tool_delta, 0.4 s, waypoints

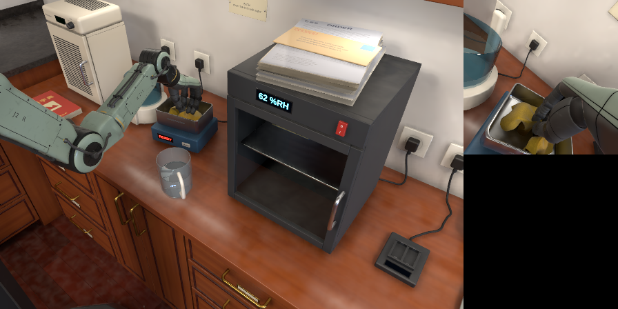R -165 687 1053, 0 100 0, 55 0 83, 0, tips 19 45 149, 28 61 150, 5 59 150, -16 58 146. Camera 805, 0 65 76, 100 0 0

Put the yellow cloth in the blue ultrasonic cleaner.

R499500501500500501523t501487500i499518501m500524502r500526502
